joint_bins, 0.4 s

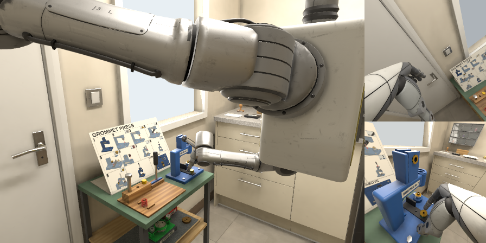R joints 11 19 -35 102 -21 -93 119, 591 -256 851, 42 12 -90, 27 -96 -1, 25, tips 14 20 135, 16 76 136, 7 47 80, -11 44 71. L joints 89 64 -37 110 80 -108 61, 617 237 1448, 0 0 -100, -100 0 0, 104, tips 9 10 133, 25 -112 135, 6 -113 135, -11 -113 131. Torso joints 830. Camera -46 585 1342, 62 -75 -24, -77 -63 -1

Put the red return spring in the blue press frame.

130 118 100 129 118 144 130 49 128 129 127 128 128 128 128 128 128 128 128 128 128 128 128 127 128 128 128 255 128 128 128 128 128 128 128 128 128 128 128 128 127
